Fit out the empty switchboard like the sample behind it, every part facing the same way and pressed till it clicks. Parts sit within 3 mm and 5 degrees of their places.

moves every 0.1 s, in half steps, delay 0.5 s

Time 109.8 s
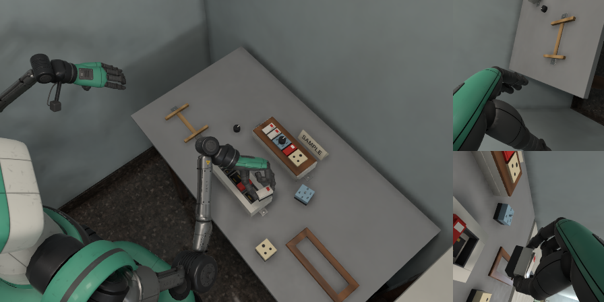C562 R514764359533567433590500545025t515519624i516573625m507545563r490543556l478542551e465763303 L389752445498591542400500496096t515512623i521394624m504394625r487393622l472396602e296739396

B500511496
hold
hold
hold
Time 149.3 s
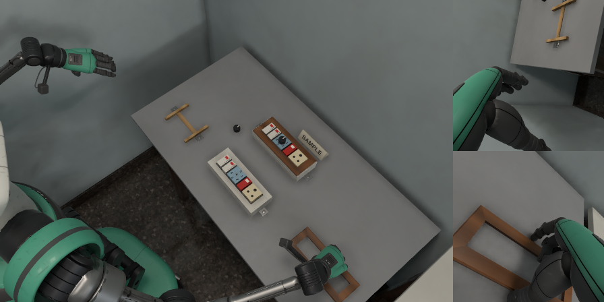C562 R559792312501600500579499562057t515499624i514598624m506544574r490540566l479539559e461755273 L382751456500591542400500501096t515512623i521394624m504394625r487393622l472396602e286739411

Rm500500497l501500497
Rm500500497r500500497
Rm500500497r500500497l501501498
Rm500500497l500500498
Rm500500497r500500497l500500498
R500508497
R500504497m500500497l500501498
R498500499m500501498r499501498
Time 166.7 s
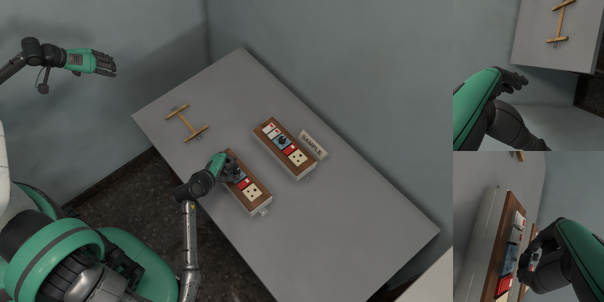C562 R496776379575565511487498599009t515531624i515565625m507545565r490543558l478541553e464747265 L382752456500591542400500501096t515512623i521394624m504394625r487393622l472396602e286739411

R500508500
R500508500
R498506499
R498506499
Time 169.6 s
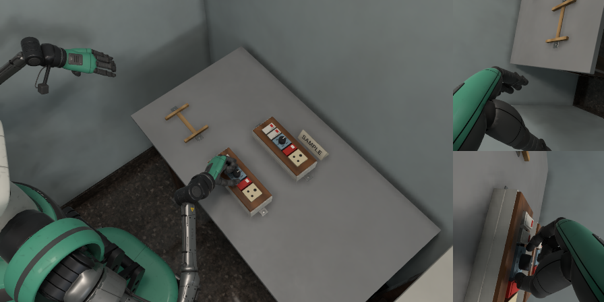C562 R496779378575565511488498599021t515523624i515576625m507543574r490540566l479539559e464748265 L382752456500591542400500501096t515512623i521394624m504394625r487393622l472396602e286739411

R500474482
R500484472496498499500
R499498470e509464474
R499508476
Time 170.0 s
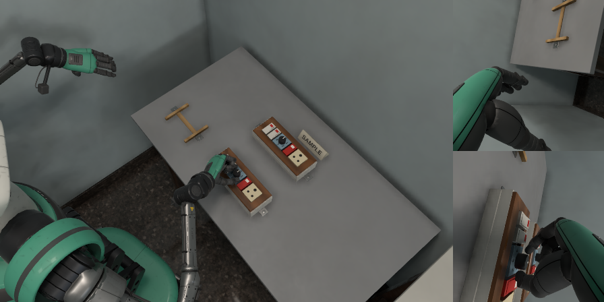C562 R496776378575565511487497599020t515522624i515572625m507543574r490540566l479539560e465746265 L382751456500591542400500501096t515512623i521394624m504394625r487393622l472396602e286739411

R500516487
R499516494499500502500
R501514498
R498514499
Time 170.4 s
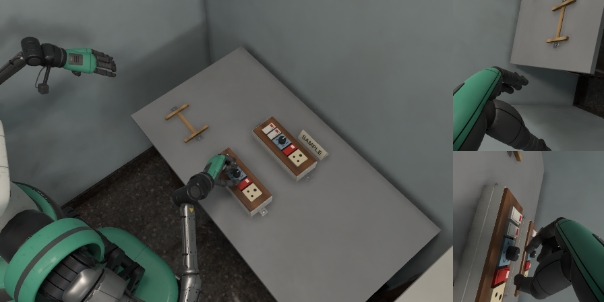C562 R496772374576565511486499599022t515521624i515573625m507543575r490540566l479539560e467740260 L382751456500591542400500501096t515512623i521394624m504394625r487393622l472396602e286739411

R500518497
R500522497
R501528496
R501532496
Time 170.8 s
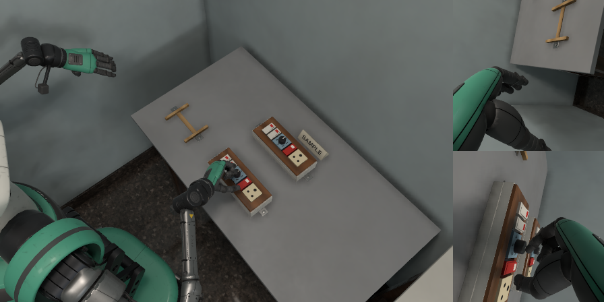C562 R496775372575565511486500599022t515521624i515573625m507543575r490540566l479539560e466739258 L382752456500591542400500501096t515512623i521394624m504394625r487393622l472396602e286739411

R501534496
Ri502501501
hold
hold
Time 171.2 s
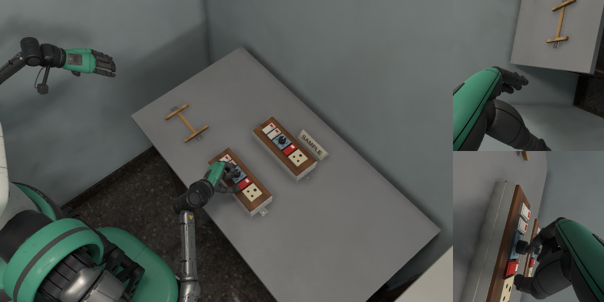C562 R496775372576564512486498599022t515521624i514573625m507543575r490540566l479539560e466739258 L381751456500591542400500501096t515512623i521394624m504394625r487393622l472396602e286739411

R505492494496500502500t500494500i503507501
R512454489497500500500t500489500i503515501
R530424473500500497500t500484500i504521500
R540416458i500512499e525376464
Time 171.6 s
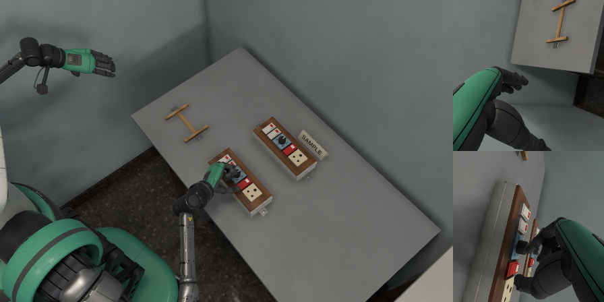C562 R496776371577563513486497599022t515520624i514573625m507543575r490540566l479539560e465740258 L381751456501591542400500501096t515512623i521394624m504394625r487393622l472396602e286739411

R537438456500500500500i498504499e493448458
R533462460i498498500e467522465
R537482458499502502500e457552467
R538480461e467528475
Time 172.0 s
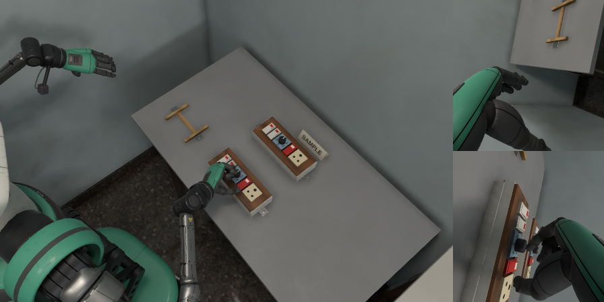C562 R497771370577563513485497599034t515513624i517583626m507543575r490540566l479539560e468732255 L382752456500591542400500501096t515512623i521394624m504394625r487393622l472396602e286739411

R544482453e466518472
R556482440e461516465
R560484435
R550492443
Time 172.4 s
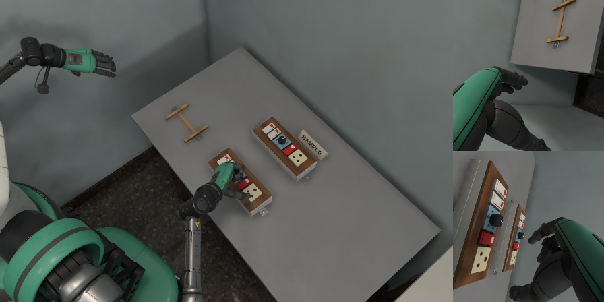C562 R505759361577563514485497599048t515504624i515591626m507543575r490540566l479539560e464728247 L382751456500591542400500501096t515512623i521394624m504394625r487393622l472396602e286739411

R532496464
hold
hold
hold
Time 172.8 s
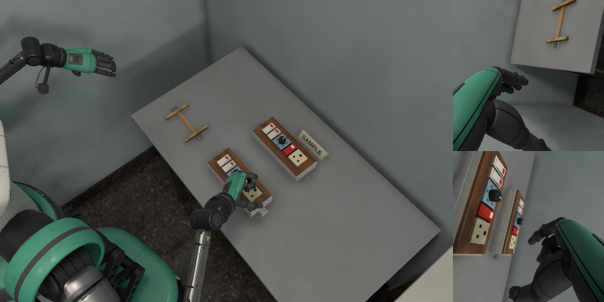C562 R514756352577563513485497599048t515503624i515590626m507543575r490540566l479539560e457731241 L382752456500591542400500501096t515512623i521394624m504394625r487393622l472396602e286739411

R500500500
hold
hold
hold
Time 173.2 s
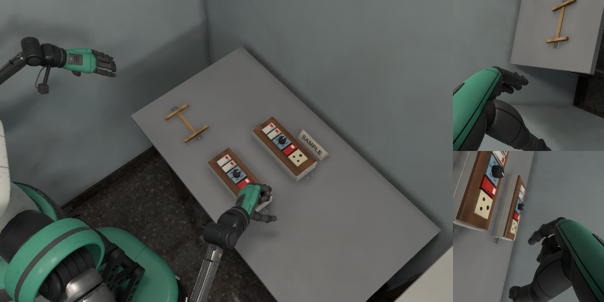C562 R520755346577563513485497599048t515503624i515590626m507543575r490540566l479539560e455732239 L382751456500591542400500501096t515512623i521394624m504394625r487393622l472396602e286739411

R500502500
hold
hold
hold
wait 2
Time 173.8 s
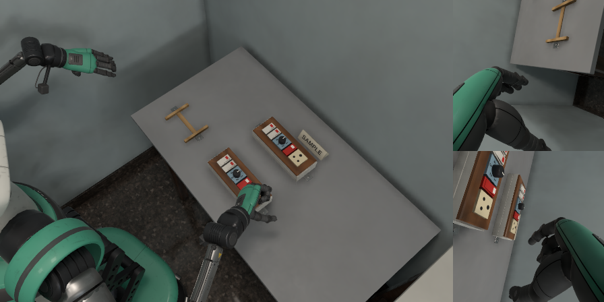C562 R520755346577563513486497599048t515503624i515590626m507543575r490540566l479539560e455732239 L382751456500591542400500501096t515512623i521394624m504394625r487393622l472396602e286739411

hold
hold
hold
hold
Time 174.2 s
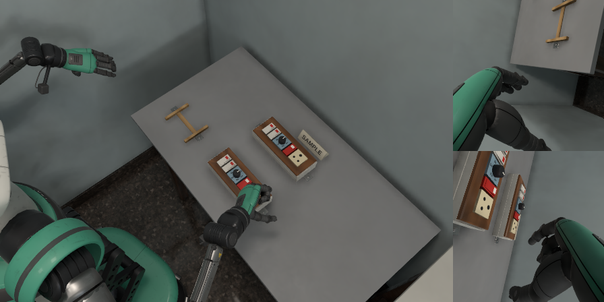C562 R520755346577563513486497599048t515503624i515590626m507543575r490540566l479539560e455732239 L382751456500591542400500501096t515512623i521394624m504394625r487393622l472396602e286739411

hold
hold
hold
hold
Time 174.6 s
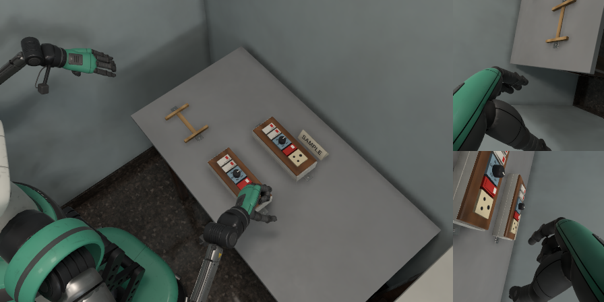C562 R520755346577563513486497599048t515503624i515590626m507543575r490540566l479539560e455732239 L382751456500591542400500501096t515512623i521394624m504394625r487393622l472396602e286739411

done
